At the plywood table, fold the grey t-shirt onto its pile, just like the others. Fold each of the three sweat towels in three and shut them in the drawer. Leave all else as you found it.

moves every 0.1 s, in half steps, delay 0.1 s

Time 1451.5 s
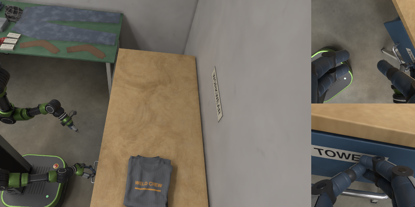C555 R426915384587550498510477403000t500495644i512503645m488505646e303848348 L388865445524597500573482434041t500530646i512472647m488472647e282847456

R510498499
R512498500
R512500500t500501500
R512500500
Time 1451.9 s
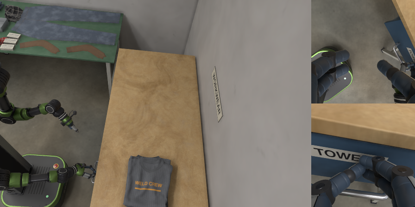C555 R427915383587550498510477403000t500495644i512503645m488505646e304848348 L388865445524597500573482434041t500530646i512472647m488472647e282847456

R510500499
R508500501
R506500501
R506500501
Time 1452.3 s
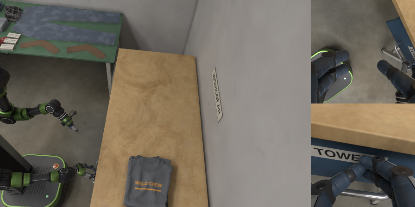C555 R429915383587550498510477403000t500495644i512503645m488505646e306848349 L388865445524597500573482434041t500530646i512472647m488472647e282847456

hold
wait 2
R504500501
R506500501
R508498499
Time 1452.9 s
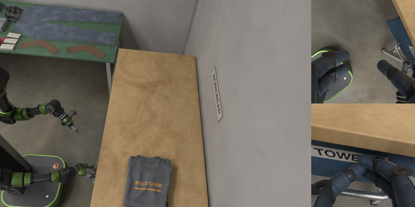C555 R430915383587550498510477403000t500495644i512503645m488505646e307848349 L388865445524597500573482434041t500530646i512472647m488472647e282847456

R510498501
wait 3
R504498501t500495501i500507503m500505501 Lt500508500i500491500m500492500
R498496502t500473505i500529507m500524504 Lt500516500i500483500m500483500
R486492502500500502500t500448503i500548506m500543504 Lt500523500i500476500m500476500
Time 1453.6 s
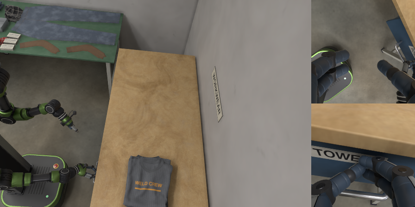C555 R430915383587550498510477403000t500494644i512502644m488506646e307848349 L387865445524597500573482434043t500531646i512471647m488471647e282847456

R472488500t500447500i500554504m500547501 Lt500526500i500473500m500473500
R460480497501500504500t500464496i500553500m500534497 Lt500520500i500480500m500479500
R452476494501500506500i500545495m500521496 Lt500512499i500488499
R442474492501500510500i500525494
